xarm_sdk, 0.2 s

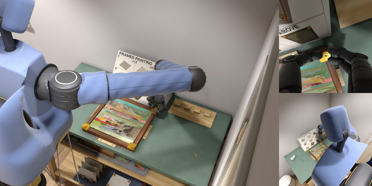R 707 -419 47, 0 0 -100, -38 -92 0, 13, tips 0 -19 158, 15 15 160, -15 17 160. Base. Camera -650 -860 1571, 66 27 -70, 43 -90 5
arm.set_servo_cartesian([707.3, -418.7, 47.1, 179.8, 0.1, -22.6])
arm.set_gripper_position(73)
arm.move_thumb(0.0, -19.3, 158.0)
arm.move_index(15.2, 15.5, 159.6)
arm.move_middle(-15.2, 17.2, 160.0)
base.move(0.0, 0.0, 0.0)

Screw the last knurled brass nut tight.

arm.set_servo_cartesian([709.1, -418.9, 47.4, 179.8, 0.2, -48.1])
arm.set_gripper_position(0)
arm.move_thumb(0.0, -14.6, 155.1)
arm.move_index(15.2, 10.7, 156.7)
arm.move_middle(-15.2, 10.4, 156.2)
